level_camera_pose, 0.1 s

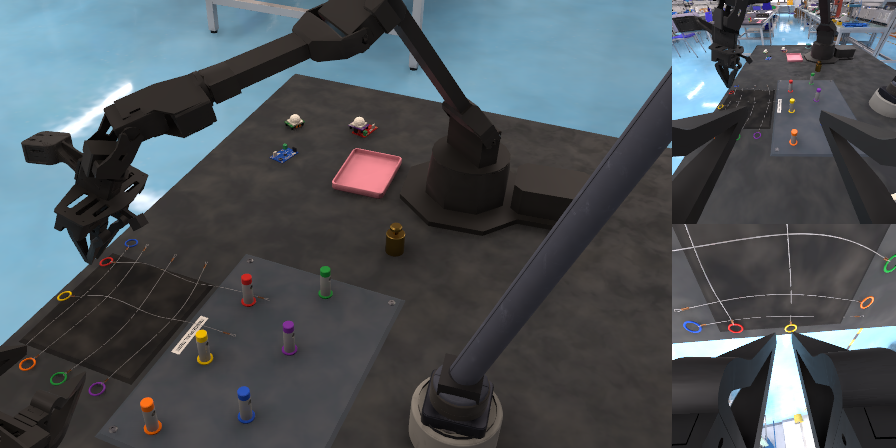R -322 604 719, -37 93 -4, -29 -15 -95, 14. L -260 498 425, 36 35 87, 91 6 -41, 66. Camera 677, 0 61 79, 100 0 0
R419651430463593496471485405014 L435624356536535587591506459066

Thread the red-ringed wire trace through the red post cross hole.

R429651431466594490471480407014
